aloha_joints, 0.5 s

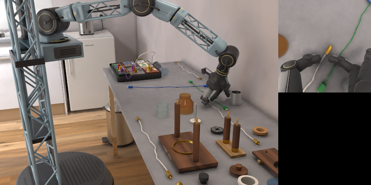R joints 42 76 1 51 16 72 -67, 705 -487 16, -4 40 -92, 96 28 7, 19, tips 0 -22 158, 30 125 157, 0 20 160, -30 125 157. Torso joints 572. Base. Camera -250 -1659 599, 41 85 -33, 90 -44 -3
[0.741, 1.320, 0.010, 0.898, 0.271, 1.250, -1.164, 0.13, 0.000, -0.022, 0.158, 0.030, 0.125, 0.157, 0.000, 0.020, 0.160, -0.030, 0.125, 0.157, 0.572, 0.000, 0.000, 0.000]

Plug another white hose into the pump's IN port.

[0.741, 1.326, 0.011, 0.905, 0.271, 1.226, -1.170, 0.13, 0.000, -0.023, 0.158, 0.030, 0.125, 0.157, 0.000, 0.020, 0.160, -0.030, 0.125, 0.157, 0.572, 0.000, 0.000, 0.000]
